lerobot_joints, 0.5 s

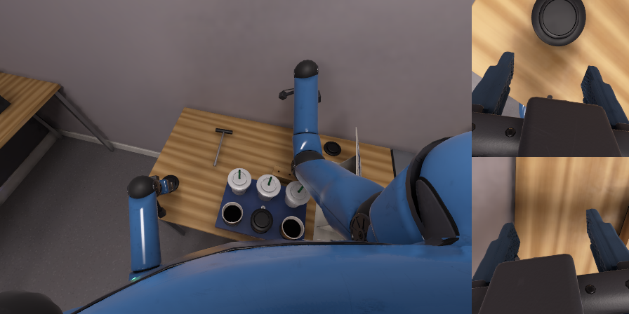R joints 18 34 78 -20 -109 78, 580 -450 225, -7 -31 -95, -97 23 0, 76. L joints -4 -9 113 -1 -84 3, 453 196 103, 35 0 -94, 0 -100 0, 77. Torso joints 772. Base. Head -14 60. Camera 95 -16 881, 48 -12 -87, -25 -97 0
{"right_j1.pos": 17.8, "right_j2.pos": 33.8, "right_j3.pos": 77.7, "right_j4.pos": -19.7, "right_j5.pos": -108.8, "right_j6.pos": 78.5, "right_grip.pos": 81, "left_j1.pos": -3.7, "left_j2.pos": -9.1, "left_j3.pos": 113.0, "left_j4.pos": -1.4, "left_j5.pos": -83.7, "left_j6.pos": 3.4, "left_grip.pos": 81, "t1.pos": 771.9, "forward.pos": 0.0, "left.pos": 0.0, "turn_left.pos": 0.0, "pan.pos": -14.2, "tilt.pos": 60.2}

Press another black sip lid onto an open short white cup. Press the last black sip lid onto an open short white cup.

{"right_j1.pos": 17.7, "right_j2.pos": 34.2, "right_j3.pos": 78.2, "right_j4.pos": -19.8, "right_j5.pos": -109.6, "right_j6.pos": 78.2, "right_grip.pos": 81, "left_j1.pos": -3.7, "left_j2.pos": -8.9, "left_j3.pos": 113.8, "left_j4.pos": -1.3, "left_j5.pos": -84.7, "left_j6.pos": 3.4, "left_grip.pos": 81, "t1.pos": 720.1, "forward.pos": -0.1, "left.pos": -0.1, "turn_left.pos": 0.0, "pan.pos": -14.2, "tilt.pos": 60.2}
